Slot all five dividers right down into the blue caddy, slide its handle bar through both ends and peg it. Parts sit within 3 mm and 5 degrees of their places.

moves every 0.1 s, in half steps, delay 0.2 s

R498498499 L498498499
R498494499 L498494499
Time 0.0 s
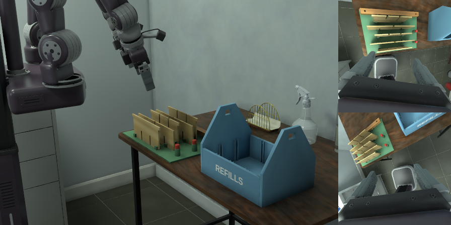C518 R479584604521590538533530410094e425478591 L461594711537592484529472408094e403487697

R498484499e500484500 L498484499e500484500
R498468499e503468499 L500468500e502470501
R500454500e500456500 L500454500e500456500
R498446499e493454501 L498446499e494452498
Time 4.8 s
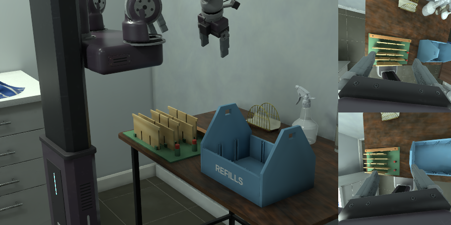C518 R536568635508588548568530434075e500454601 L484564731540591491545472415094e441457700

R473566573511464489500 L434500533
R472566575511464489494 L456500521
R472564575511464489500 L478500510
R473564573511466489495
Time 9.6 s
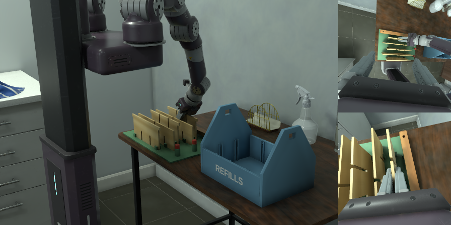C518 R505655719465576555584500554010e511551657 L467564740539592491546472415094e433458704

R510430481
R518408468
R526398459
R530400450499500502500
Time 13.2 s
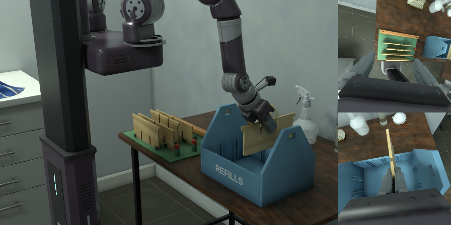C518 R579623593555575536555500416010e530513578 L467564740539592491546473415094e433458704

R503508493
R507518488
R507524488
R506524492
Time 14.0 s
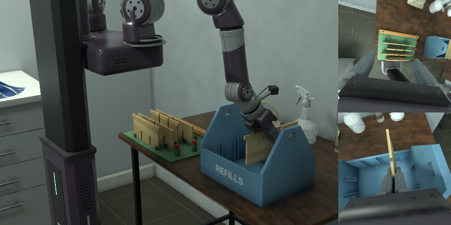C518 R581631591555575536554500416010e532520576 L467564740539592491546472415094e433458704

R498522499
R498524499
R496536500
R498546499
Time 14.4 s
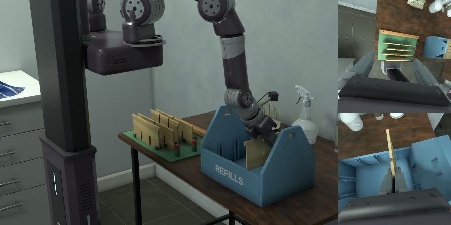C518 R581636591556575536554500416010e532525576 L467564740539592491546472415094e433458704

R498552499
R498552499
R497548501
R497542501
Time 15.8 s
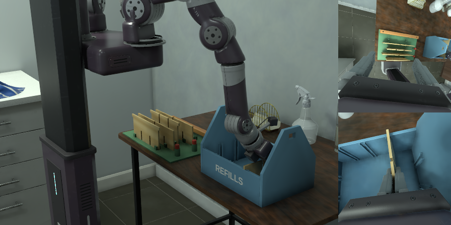C518 R581655591555575536554500416010e533544576 L467564740539592491546472415094e433458704

hold
hold
hold
R498498499500500500520
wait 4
R497490501
R497474503
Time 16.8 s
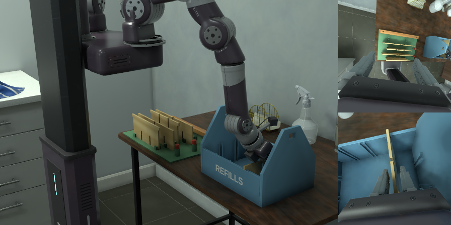C518 R581655591555575536554500416030e533544576 L467564740539592491546472415094e433458704

R492450509500496500500
R482424521500490500500
R471412538500484500500
R458414554500478500500
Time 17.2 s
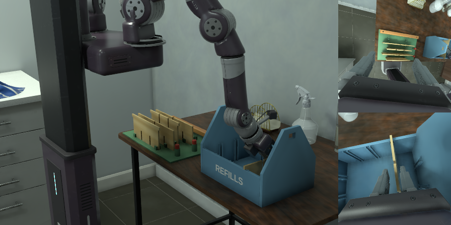C518 R580648592555575536556500417030e533539576 L467564740539592491546473415094e433458704

R448420565500472500500
R443426572500468500500
R443428573502468501500
R443430573502468501500e493428532 Le500502500
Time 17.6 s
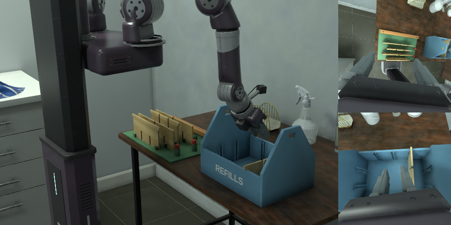C518 R571630603548576544568499427030e531521580 L467564740539592491546473415094e433458704

R441430573502468501500e495428533 Le500502500
R441428573502466501500
R440432574502466501500
R437440577502464501500
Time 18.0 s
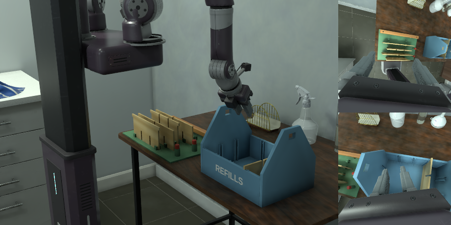C518 R559616618537576553582499443030e528505588 L467564740539592491546472415094e433458704

R431456581502464501500
R426470586502462501500
R426490588502462501500
R426508588501462503500
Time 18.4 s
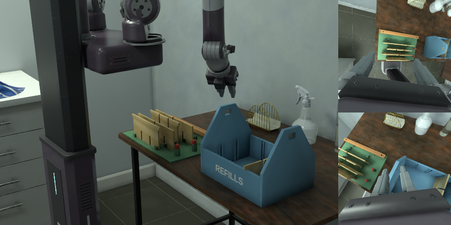C518 R546605635524577560594499465030e523493598 L467564740539592491546473415094e433458704

R427526584501464503500
R429538579502466501500e502538571
R430546577502466501500e505546576
R433550576500468500500 Le501502503
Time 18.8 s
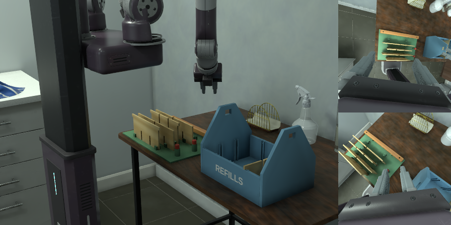C518 R531608653507577563600499490030e520494611 L467564740539592491546473415094e433458704

R434552574500468500500
R432552573502468501500
R433552571502470501500
R434550572500470500500
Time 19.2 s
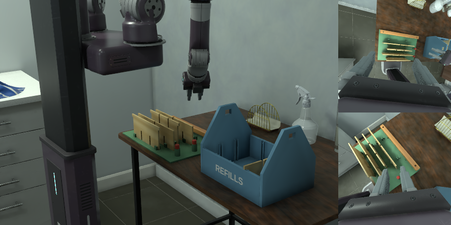C518 R517619670492578563599500513030e518504627 L467564740539592491546473415094e433458704

R434550572500468500500
R434550572500468500500
R435550570502470501500
R438550569502470501500
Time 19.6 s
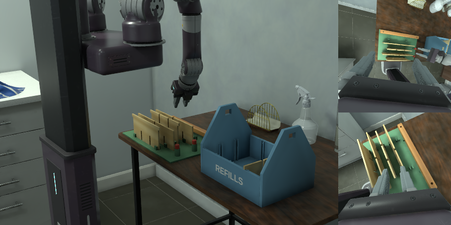C518 R504630686478578559594500535030e512515641 L467564740539592491546473415094e433458704

R448540556500476500500
R465528537500484500500
R479514519502490501500
hold
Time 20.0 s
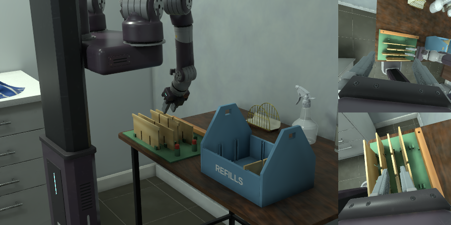C518 R492640699467578553586500552030e505527652 L467564740539592491546472415094e433458704

hold
hold
R498502499
R497512503
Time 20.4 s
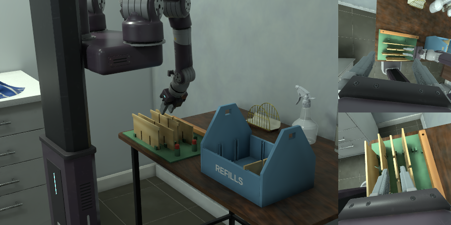C518 R490641701465577553584500554030e504529654 L467564740539592491546472415094e433458704

R494524508
R490538513
R488546519501500498500
R487546516
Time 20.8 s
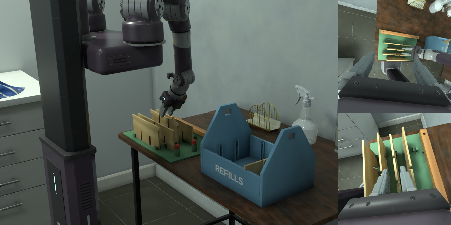C518 R489645703465577553584500554030e504532655 L467564740539592491546472415094e433458704

R488540512
R492528508
R496516505
R499508502
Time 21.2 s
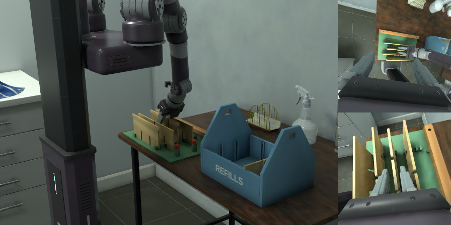C518 R487654706465578553584500555030e501542656 L467564740539592491546472415094e433458704

hold
hold
R499498497500500500470
hold
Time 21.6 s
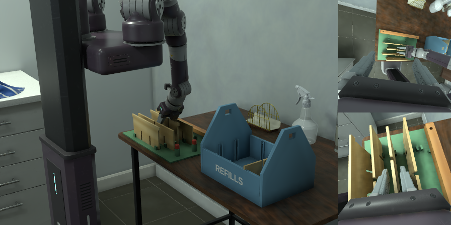C518 R487656707466578553584500555030e500545657 L467564740539592491546472415094e433458704

hold
hold
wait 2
R501482494
R505464489
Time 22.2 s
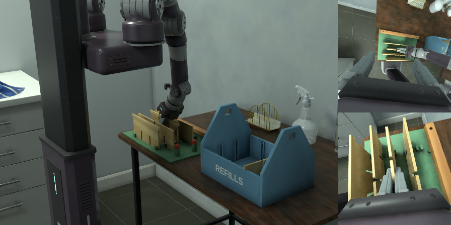C518 R487656707466578553584500554010e500545657 L467564740539592491546472415094e433458704

R510436482
R515416474
R523404462
R529406453499500502500
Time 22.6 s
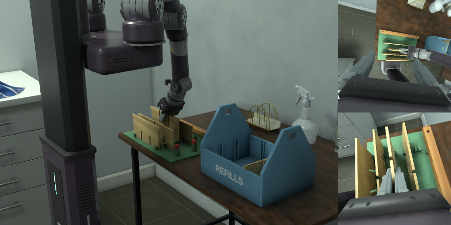C518 R488649705466578553584500554010e501538656 L467564740539592491546472415094e433458704

R535412448499506502500
R542418442499512502500
R551426437500520500500
R558434431500526500500
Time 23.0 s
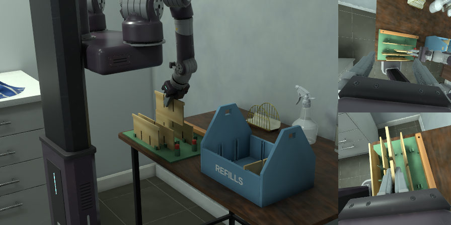C518 R494630696467578554585500553010e506518650 L467564740539592491546472415094e433458704

R561440428500532500500
R563442429499536502500
R565444430500538500500
R566444428500538500500
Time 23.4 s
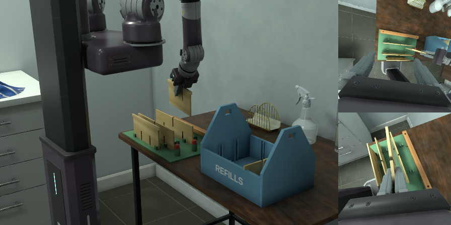C518 R506616682477577559593499536010e511503637 L467564740539592491546472415094e433458704

R566444428498538499500
R566444428498536499500
R566446426498536499500
R569446425500538500500
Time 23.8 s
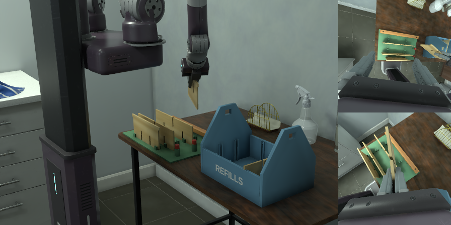C518 R520604667494577563600500510010e513491623 L467564740539592491546472415094e433458704

R572454424500540500500
R572462422500538500500e517462451 Le500502500
R574474418497538501500e524472454 Le500502500
R577486416497540501500 L500498500500500500500
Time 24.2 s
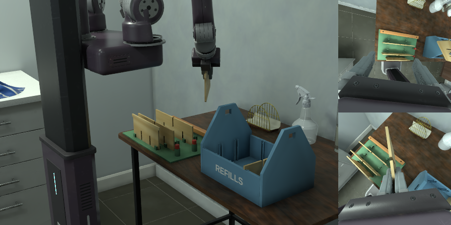C518 R534593652511577563599500483010e513481610 L467564740539592491546472415094e433458704

R574502418498540499500
R567518424499538497500
R555540437498540499500
R544560447498540499500
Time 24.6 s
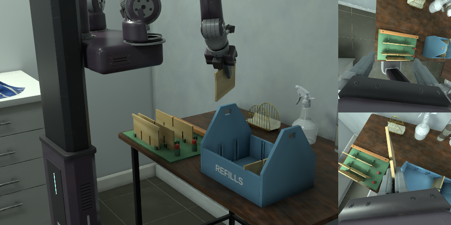C518 R549590635527577557590500457010e518478600 L467564740539592491546472416094e433458704

R531582463498540499500
R520596474498540499500
R513602479498538499500
R510596481498536499500e532592518
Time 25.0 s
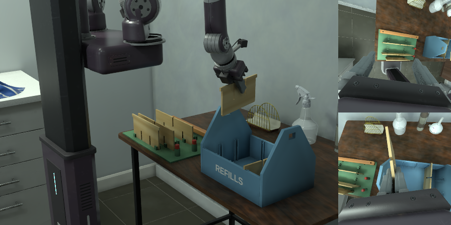C518 R559602624541577548575501434010e523490596 L467564740539592491546472416094e433458704

R507572483498528499500e532570516 Le502500501
R505546489498518499500e521546513
R501522494
hold
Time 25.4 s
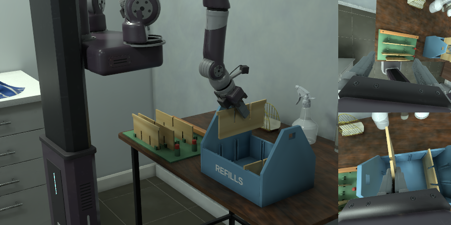C518 R562622621552577537557501418010e529508599 L467564740539592491546472415094e432458703

hold
R498498499500502500500
hold
hold
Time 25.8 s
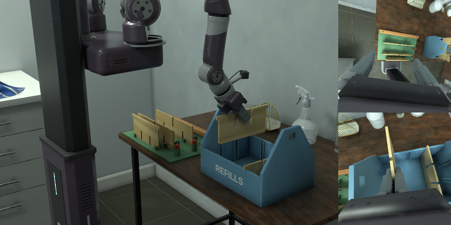C518 R562625620553577535555500416010e530511599 L467564740539592491546472415094e432458704

R496508505
R492520509
R490526509
R494524504
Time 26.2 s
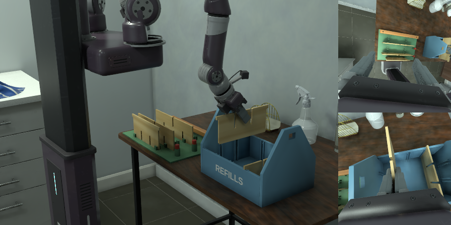C518 R562625621553578534554500416010e530512600 L467564740539592491546472416094e432458704

R496522500
R496522500
R498522499
R498522499
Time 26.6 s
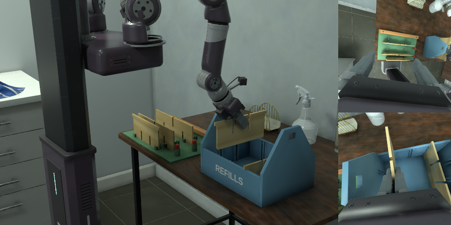C518 R561631622553577534554500416010e531517602 L467564740539592491546472416094e432458704

R498522499
R498524499
R496536498
R499546497
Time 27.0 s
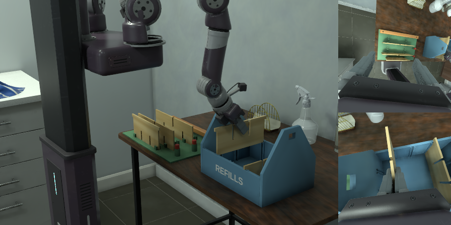C518 R561636622553577534554500416010e532523602 L467564740539592491546472416094e432458704

R498552499
R498550499
R498546499
R498540499
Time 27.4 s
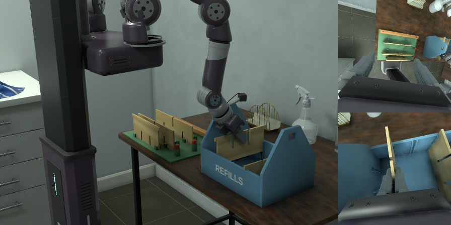C518 R561646622553577534554500416010e533532602 L467564740539592491546472416094e432458704

R498530499e487532499
R496520498e484520497 Le503498503
R496508498
hold
